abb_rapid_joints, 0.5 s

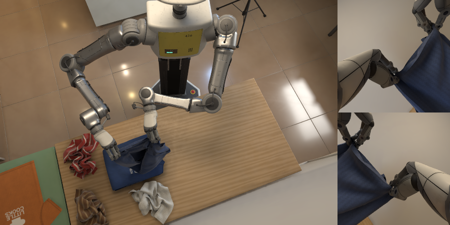R joints 9 67 -15 118 55 -16 -2, 653 -364 1221, 66 23 -72, 53 54 66, 0, tips 17 40 135, 27 52 135, 6 53 136, -11 51 131. L joints 67 1 -83 95 -14 -113 82, 587 -173 1220, 66 23 -72, -75 11 -65, 0, tips 17 -39 135, 27 -54 136, 6 -57 137, -11 -51 131. Torso joints 931. Base. Camera 877 -126 2459, -33 3 -94, 8 100 0
T_ROB_R: MoveAbsJ [8.6,67.0,-14.9,118.1,55.1,-15.8,-1.7], vmax, fine, tool0;
T_ROB_R: g_MoveTo 0.0;
T_ROB_R: Set_thumb [16.7,39.6,134.5];
T_ROB_R: Set_index [26.8,52.4,135.2];
T_ROB_R: Set_middle [6.4,53.0,135.7];
T_ROB_R: Set_ring [-11.2,51.1,131.2];
T_ROB_L: MoveAbsJ [67.4,0.6,-83.0,94.9,-14.2,-112.8,82.4], vmax, fine, tool0;
T_ROB_L: g_MoveTo 0.5;
T_ROB_L: Set_thumb [16.6,-38.9,134.6];
T_ROB_L: Set_index [26.6,-54.3,135.8];
T_ROB_L: Set_middle [6.2,-56.8,136.7];
T_ROB_L: Set_ring [-11.3,-51.3,131.5];
Set_torso [931.3];
Set_base [0.0,0.0,0.0];

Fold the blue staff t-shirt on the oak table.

T_ROB_R: MoveAbsJ [8.7,66.9,-14.9,118.0,55.1,-16.0,-1.7], vmax, fine, tool0;
T_ROB_R: Set_thumb [19.1,62.7,125.5];
T_ROB_R: Set_index [21.5,39.5,129.8];
T_ROB_R: Set_middle [6.0,46.5,132.1];
T_ROB_R: Set_ring [-11.2,51.0,131.1];
T_ROB_L: MoveAbsJ [67.4,0.6,-83.0,94.9,-14.2,-112.6,82.4], vmax, fine, tool0;
T_ROB_L: g_MoveTo 0.0;
T_ROB_L: Set_thumb [19.3,-62.3,125.9];
T_ROB_L: Set_index [22.0,-40.1,130.0];
T_ROB_L: Set_middle [5.4,-46.8,132.2];
T_ROB_L: Set_ring [-11.3,-51.1,131.4];
Set_base [8.7,35.6,-16.8];
